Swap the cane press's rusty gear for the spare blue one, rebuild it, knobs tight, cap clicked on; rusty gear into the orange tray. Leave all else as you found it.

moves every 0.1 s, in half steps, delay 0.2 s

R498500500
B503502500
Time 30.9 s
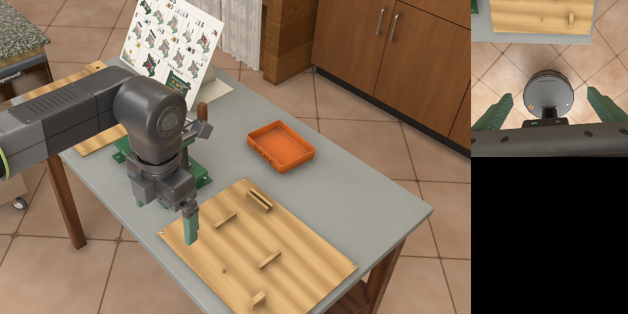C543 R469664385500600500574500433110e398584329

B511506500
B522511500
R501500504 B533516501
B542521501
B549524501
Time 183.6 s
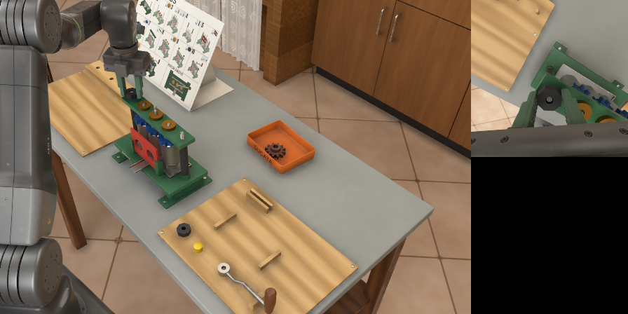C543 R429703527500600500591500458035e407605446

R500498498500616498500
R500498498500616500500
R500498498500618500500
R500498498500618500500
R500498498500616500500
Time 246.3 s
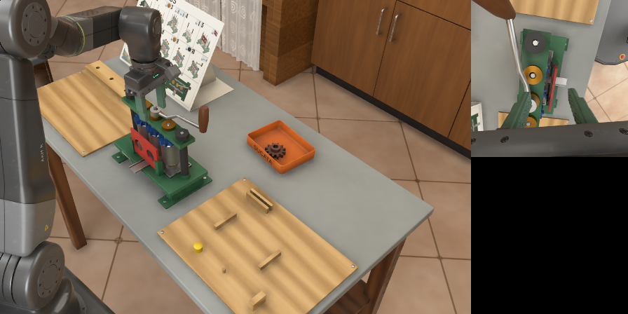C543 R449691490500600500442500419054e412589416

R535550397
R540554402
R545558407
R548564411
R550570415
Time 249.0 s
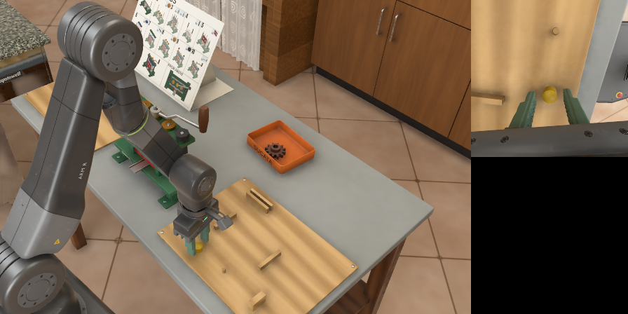C543 R477747433500600500442500419040e444601423

hold
R498498498502500500460
hold
hold
hold
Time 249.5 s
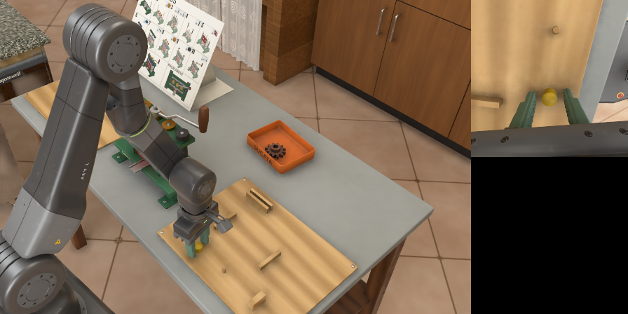C543 R476748433500600500442500419040e446602425

hold
hold
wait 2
R498482500
R495462503
R480444519
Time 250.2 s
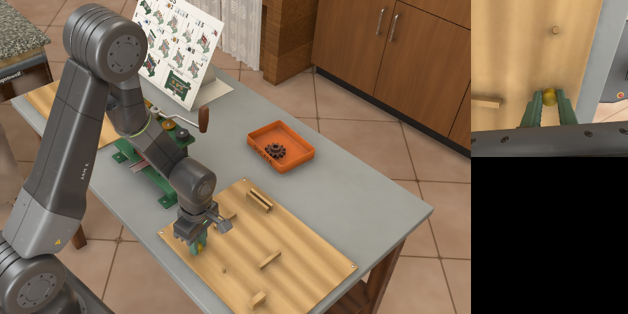C543 R476748433500600500442500419021e446602424

R465432536
R454426555
R447424568
R446426576
R449430580
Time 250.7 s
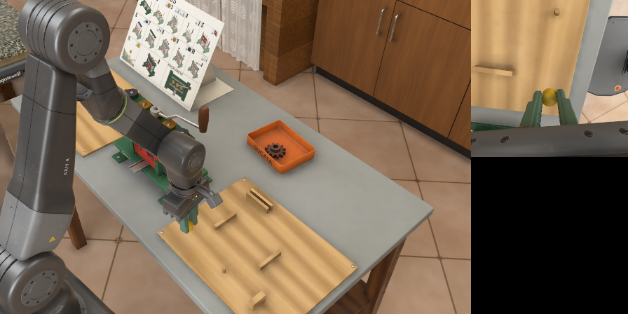C543 R470732441500600500442500419021e431593417

R454432585
R458434588
R461436591
R465438593
R470440596
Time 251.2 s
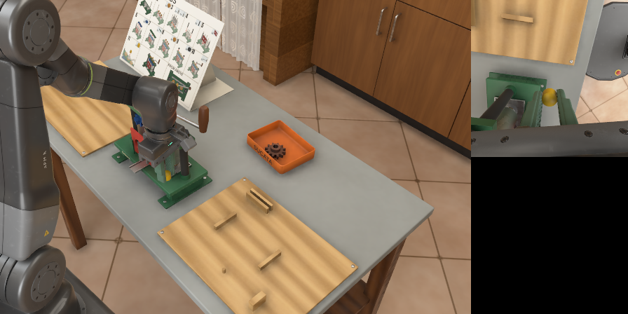C543 R456713464500600500442500419021e416588412

R474442599
R480446600
R487450597
R493464582500500500500
R497480562
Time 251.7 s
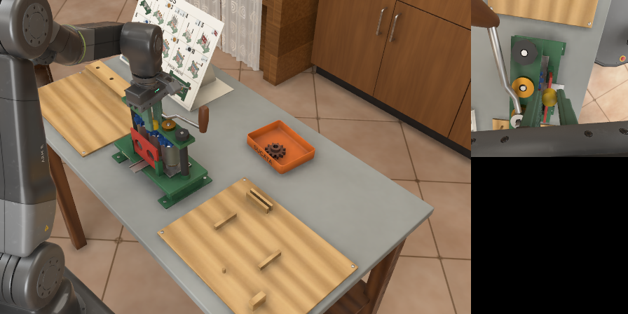C543 R448696492500600500442500419021e413591420

R500498535
R500510512
R500510500
hold
hold
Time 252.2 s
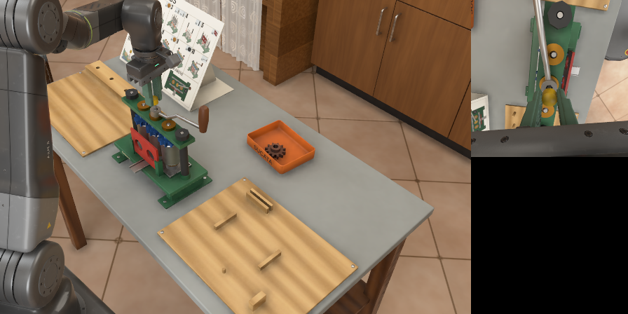C543 R447693506500600500442500419021e413595429

hold
hold
R501498496
hold
R501498496
R501498496
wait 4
R499502496
R499506496
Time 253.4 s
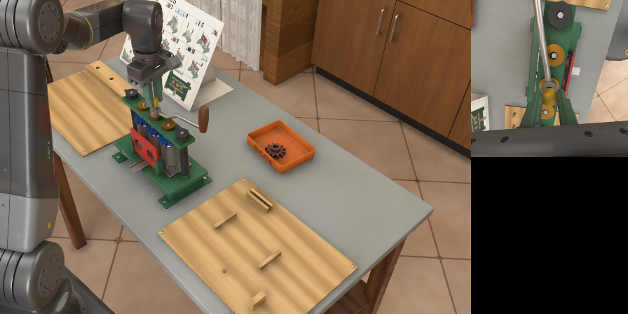C543 R447693506500600500442500419021e413595429

R501508496
R500508498
R500508498
R498508498
R499508496
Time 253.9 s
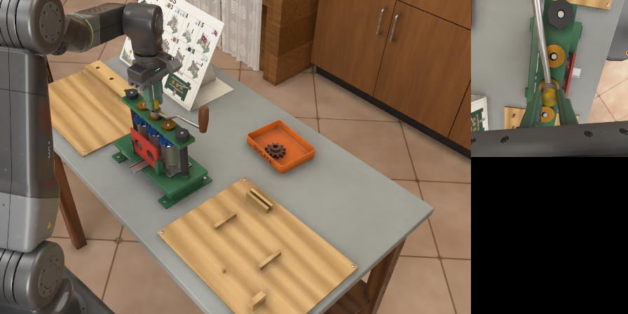C543 R447695506500600500442500419021e414596430

R501508496
R500508498
R500510498
R501514496
R501516496
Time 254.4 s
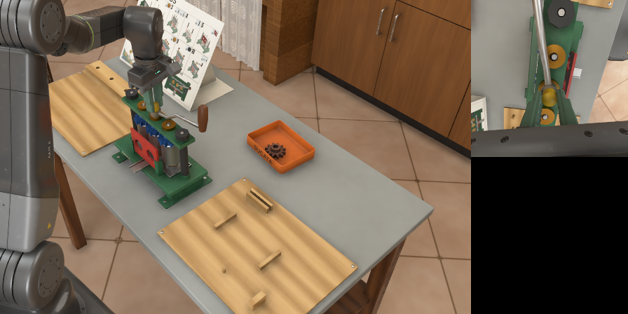C543 R447697506500600500442500419021e414596431

R501520496
R499522496
R499524496
R499524496
hold
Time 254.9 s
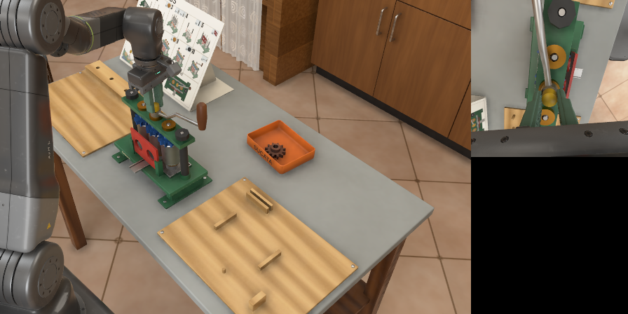C543 R447697506500600501442501419021e414596431

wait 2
R499514496
R499508496
R499500496
R499496496
R499494496
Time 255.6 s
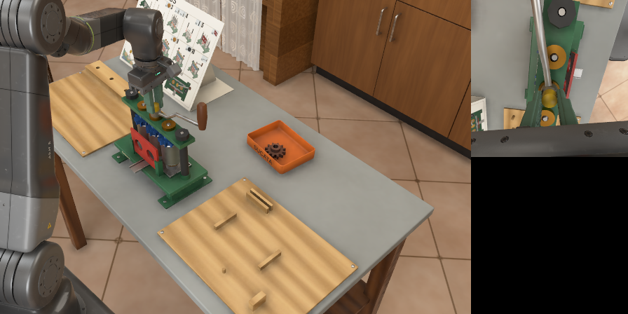C543 R447698506500600500442500419021e414596431

hold
hold
R499498496500500500500
hold
hold
hold
R500498498500500500500
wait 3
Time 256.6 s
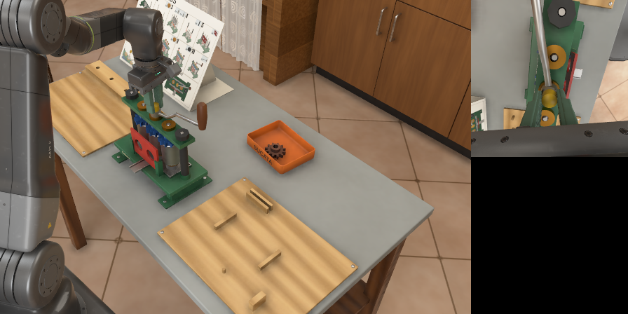C543 R447698506500600500442500419021e414596431

R500498498500500500519
hold
hold
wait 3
R499494496
R499476496
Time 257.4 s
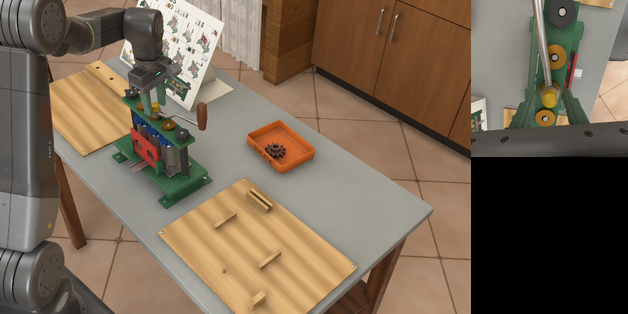C543 R447698506500600500442500419040e414596431

R498460498500500500540
R496454501
R489454502
R482442509
R477432514
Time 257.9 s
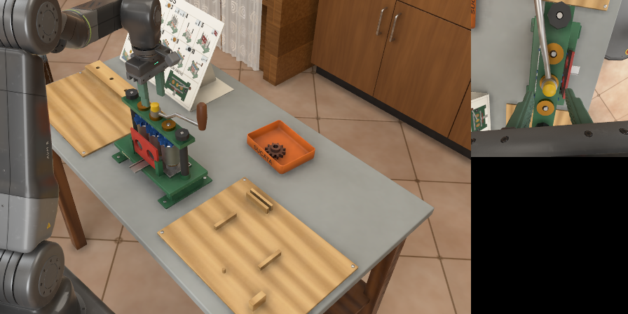C543 R447690507500600500442500419056e413595428

R482442511
R489464506
R496484501
hold
hold
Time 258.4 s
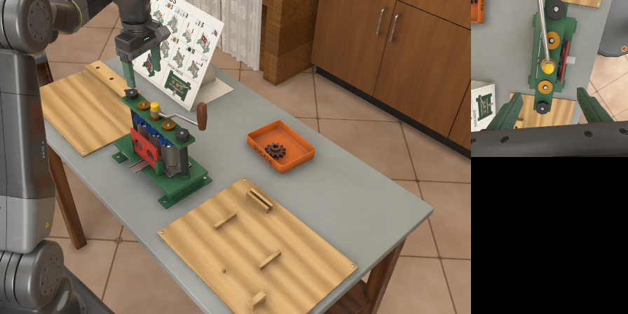C543 R442676510500600500442500419080e411593426

hold
R498498498
hold
hold
R501498496
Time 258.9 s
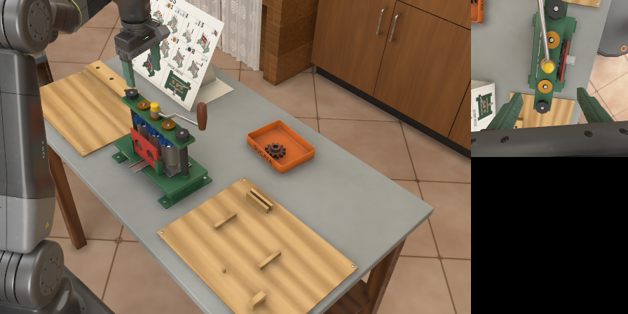C543 R442676510500600500442500419080e410593426

hold
hold
hold
hold
hold
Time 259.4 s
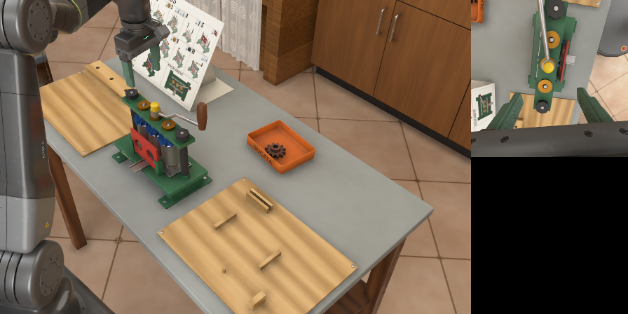C543 R442676510500600500442500419080e410593426

done
